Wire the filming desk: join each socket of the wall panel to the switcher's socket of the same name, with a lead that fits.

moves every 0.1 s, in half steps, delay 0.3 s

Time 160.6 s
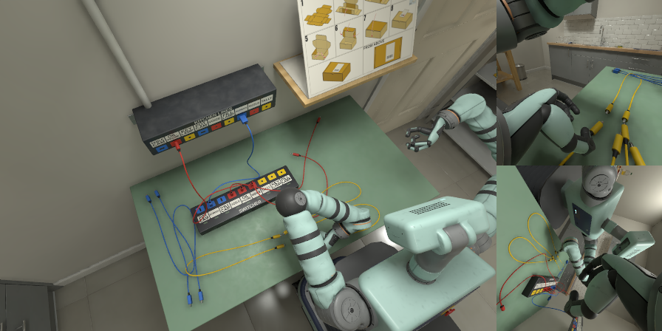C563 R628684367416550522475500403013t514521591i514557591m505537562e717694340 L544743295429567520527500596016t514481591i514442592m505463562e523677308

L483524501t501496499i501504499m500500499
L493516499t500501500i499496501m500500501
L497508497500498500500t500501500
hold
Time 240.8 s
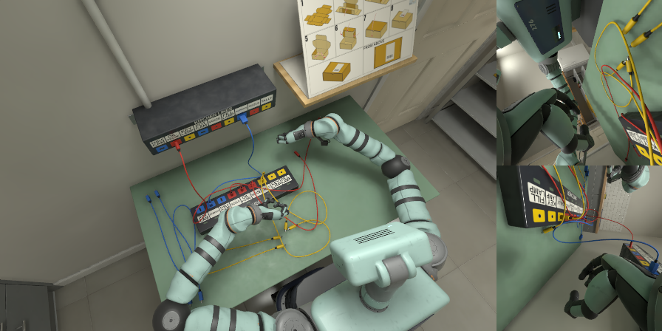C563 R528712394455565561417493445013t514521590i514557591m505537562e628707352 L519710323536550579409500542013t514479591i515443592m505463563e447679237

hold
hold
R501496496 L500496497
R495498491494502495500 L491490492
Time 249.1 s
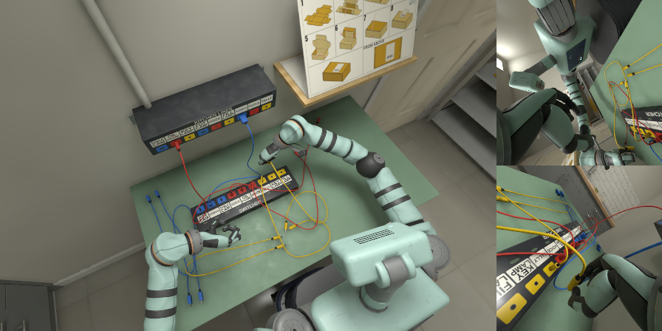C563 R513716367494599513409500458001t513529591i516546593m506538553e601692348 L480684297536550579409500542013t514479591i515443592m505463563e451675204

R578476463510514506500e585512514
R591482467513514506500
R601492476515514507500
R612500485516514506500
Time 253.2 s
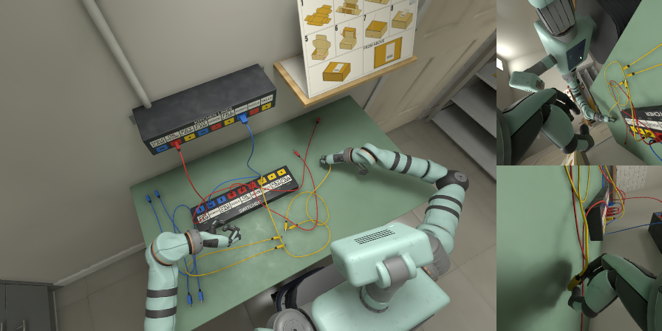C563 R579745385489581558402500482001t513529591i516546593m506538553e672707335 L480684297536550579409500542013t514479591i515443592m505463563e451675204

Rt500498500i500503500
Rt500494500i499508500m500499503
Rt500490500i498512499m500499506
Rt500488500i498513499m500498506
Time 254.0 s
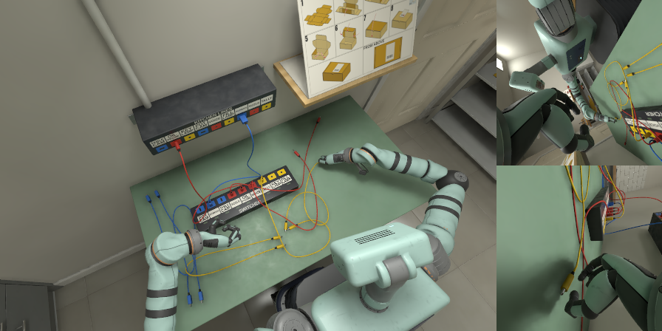C563 R579745385489581558402500482017t513518591i514559592m506536558e672707335 L480684297536550579409500542013t514479591i515443592m505463563e451675204

Rm500500501
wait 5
R501490498t501505500i501495500
R501480498
R501464498t500502500i500498500
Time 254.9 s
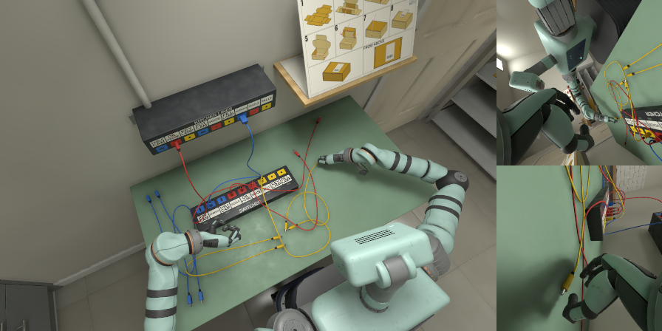C563 R579745385489581558402500482020t513516590i514562592m506536562e672707335 L480684297536550579409500542013t514479591i515443592m505463563e451675204

R501452498500498497500t501507498i501493497m500500499
R498450499497492487500t500501500i500499500m499500500
R497454497497486476500t500504499i501493498m500500499
R494464495496476465500t500498501i500502502m500500501
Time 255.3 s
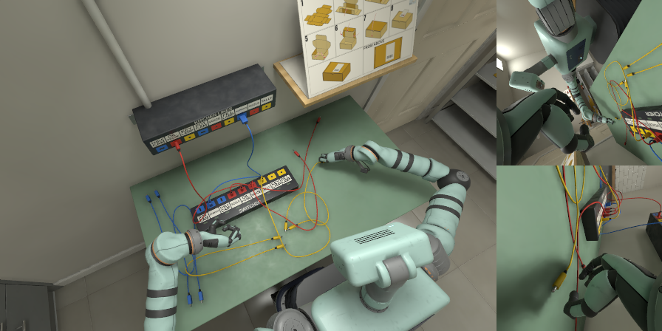C563 R579739385490581558402501481014t514521590i514558591m506536562e672704336 L480684297536550579409500542013t514479591i515443592m505463563e451675204

R492476491493468458500
R492482491492464454500i499504501
R491484492491460451500
R491486489490458453500
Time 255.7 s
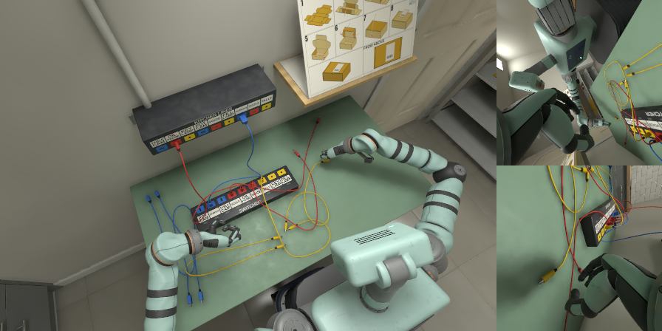C563 R578731384500584554410524464011t514522590i515555591m505536562e663698342 L480684297536550579409500542013t514479591i515443592m505463563e451675204

R491488489489456454500
R491488489489454457500
R489490488488454458500
R490490487485454459500
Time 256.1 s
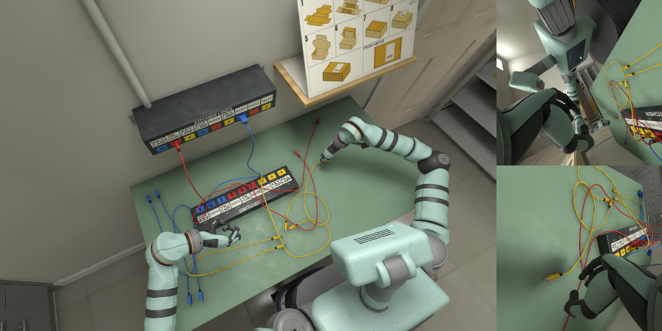C563 R576729383514585551440548436013t514521591i514558591m505536562e647690348 L480684297536550579409500542013t514479591i515443592m505463563e451675204

R492490488485456459500
R491492489485456459500
R491494489484458460500
R489494488484460460500
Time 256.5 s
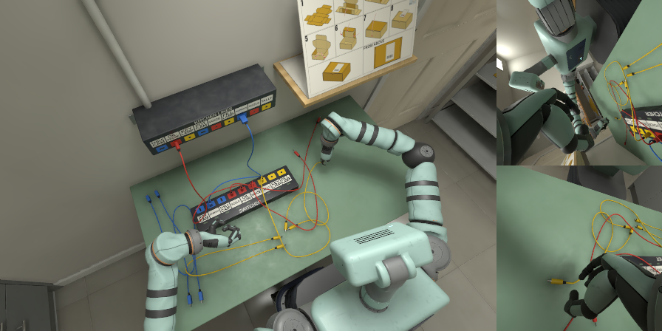C563 R574727380524584548483552417013t514521591i514558591m505536562e631681350 L480684297536550579409500542013t514479591i515443592m505463563e451675204

R489494488482462459500
R490496487482466459500
R492498488481468460500
R492498491481472460500
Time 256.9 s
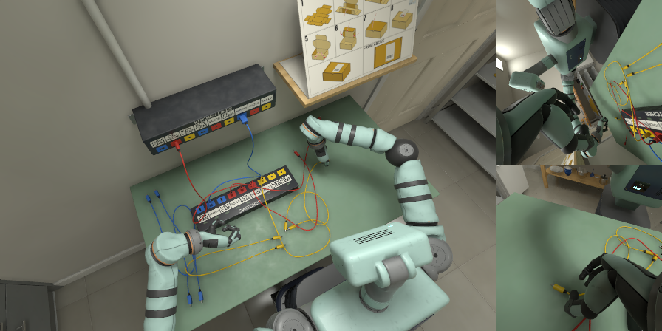C563 R571727378535581546525539412013t514521591i514558591m505536562e612673347 L480684297536550579409500542013t514479591i515443592m505463563e451675204

R492502491484476460500
R494512492487482466500
R500522494490488471500
R504534498494492479500
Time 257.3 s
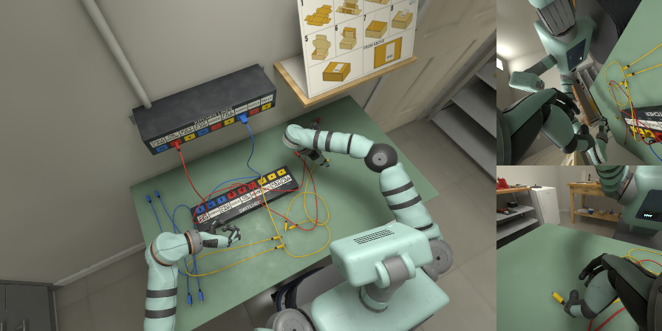C563 R569727376550574544553515416013t514521591i514558591m505536562e592671340 L480684297536550579409500542013t514479591i515443592m505463563e451675204

R509540502496496489500
R512534502497498495500
R508524499
hold
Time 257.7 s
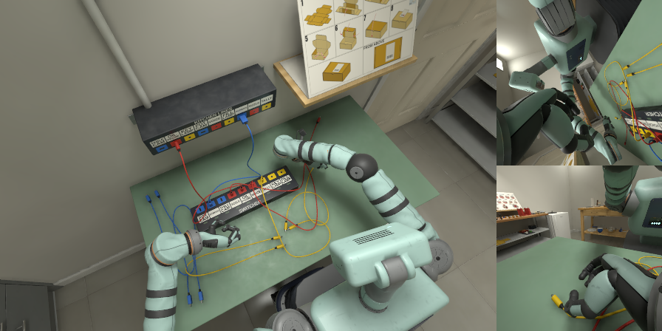C563 R569734376559568544559501419013t514521591i514558591m505536562e583677336 L480684297536550579409500542013t514479591i515443592m505463563e451675204

R504500498502500501500
hold
hold
hold
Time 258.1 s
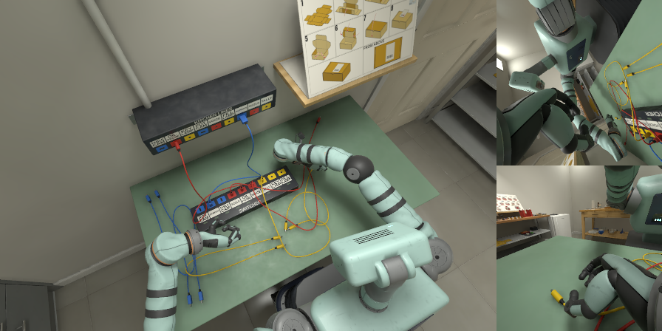C563 R570737376560567544559500420013t514521591i514558591m505536562e582680337 L480684297536550579409500542013t514479591i515443592m505463563e451675204

hold
R505498497
R508500496
hold
R504498498
hold
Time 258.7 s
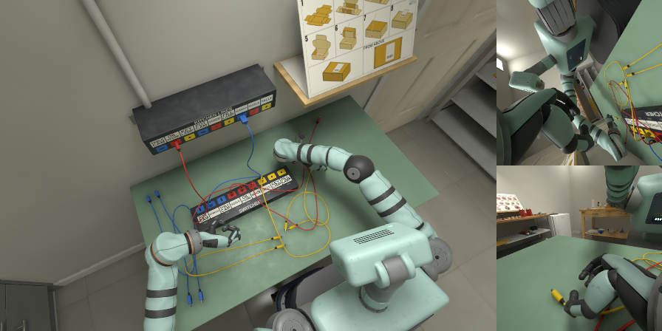C563 R570737376560567544559500420013t514521591i514558591m505536562e583680338 L480684297536550579409500542013t514479591i515443592m505463563e451675204

hold
R512502502
R518510507
R528520516
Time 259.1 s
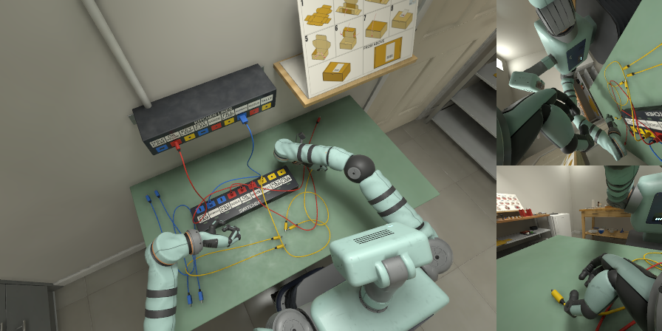C563 R570738376560567544559500420013t514521591i514558591m505536562e583680337 L480684297536550579409500542013t514479591i515443592m505463563e451675204

R536528522
R536532522
R533530520
R525526513501498498500
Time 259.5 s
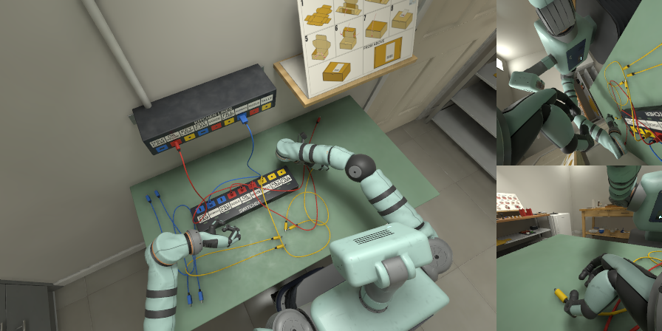C563 R574741379560567544559500420013t514521591i514558591m505536562e587683340 L480684297536550579409500542013t514479591i515443592m505463563e451675204

R518522507
R510516501500500500500
R506508500
hold
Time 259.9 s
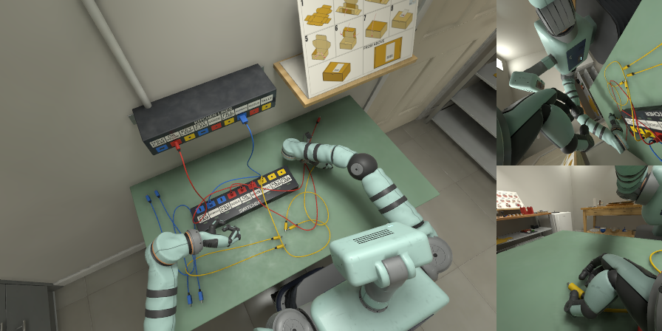C563 R580748384560567544560500420013t514521591i514558591m505536562e589688343 L480684297536550579409500542013t514479591i515443592m505463563e451675204

hold
hold
hold
Rt500503500i500497500
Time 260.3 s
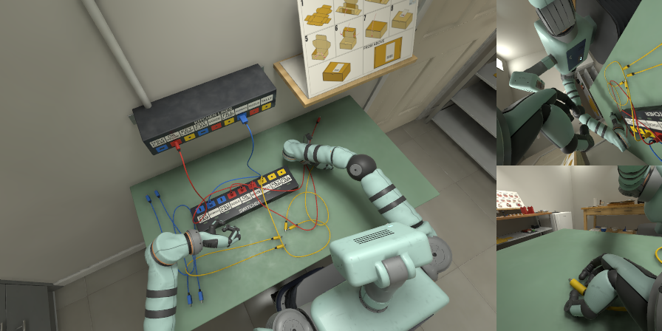C563 R581750384560567544560500420013t514521591i514558591m505536562e589689343 L480684297536550579409500542013t514479591i515443592m505463563e451675204

Rt500505500i500495500
hold
Ri501495500
Rt500497500i501495500
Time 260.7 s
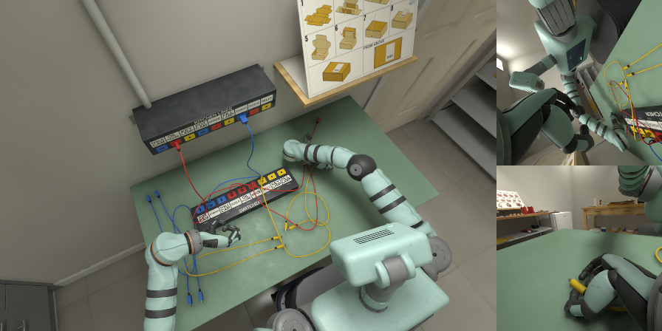C563 R581750384560567544560500420010t515523591i514555591m505536562e589689343 L480684297536550579409500542013t514479591i515443592m505463563e451675204

Ri500499500
Rt500506497i501494497m500500499
Rt501516493i502487492m500500497
hold
